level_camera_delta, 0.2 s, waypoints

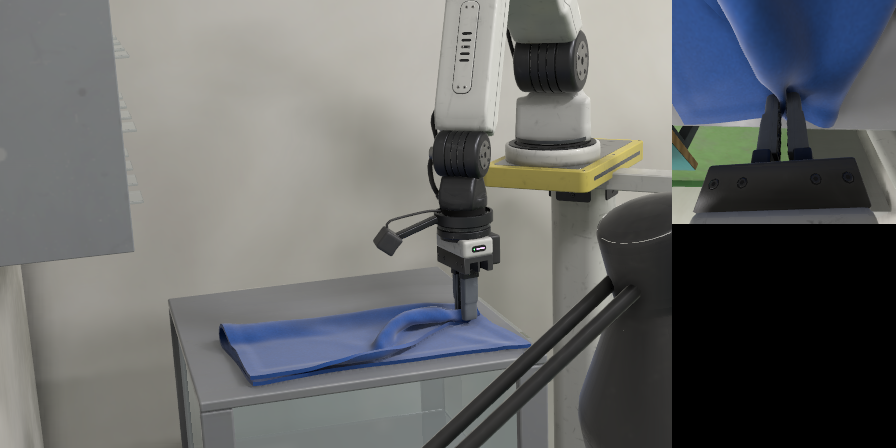R 133 426 1292, 0 100 0, -39 0 92, 5. Camera 1327, -1 23 97, 100 6 0

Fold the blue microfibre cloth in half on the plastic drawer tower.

R500496500500501500499
